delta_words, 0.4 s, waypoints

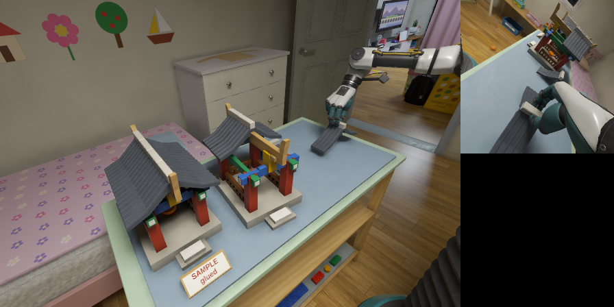R 402 421 822, 0 100 0, -82 0 -58, 10, tips 15 33 124, 24 59 125, 6 59 125, -10 42 56, -22 42 51. Base. Camera 545, -4 55 84, 100 7 0

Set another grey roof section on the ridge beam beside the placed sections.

R left 34 up 44 near 38 tipnear 1 tipleft 1 close 10t503523491i498488496m500488495r500502499l500500500 B500500500
